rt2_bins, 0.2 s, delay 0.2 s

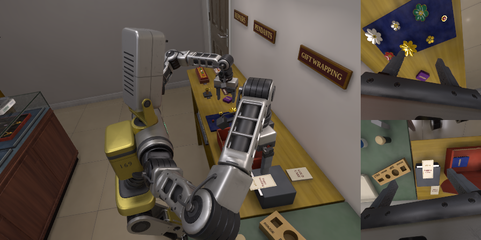R 319 -297 260, 0 0 -100, 0 100 0, 110. L 474 212 121, 3 6 -100, -71 71 2, 70. Base. Camera 71 -664 728, 13 79 -60, 95 -26 -14

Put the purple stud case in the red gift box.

0 128 128 128 128 128 128 0 145 161 126 125 131 110 93 128 128 128
